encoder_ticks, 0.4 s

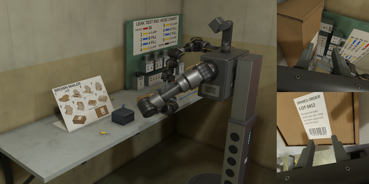R joints 97 16 -104 100 -60 3 6, 523 -32 937, 6 30 -95, -19 -93 -30, 36. L joints 50 44 -111 132 61 -38 -63, 483 120 937, 84 -51 -21, 18 -10 98, 40. Torso joints 735. Base. Camera -714 1820 1721, 59 -73 -34, -77 -63 1
3150,2236,869,3186,1369,2079,2114,36,2614,2546,781,3552,2741,1611,1332,40,735,0,0,2048

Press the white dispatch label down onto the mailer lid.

3228,2389,883,3347,1338,2125,2132,40,2615,2546,782,3555,2741,1608,1329,40,734,0,0,2048
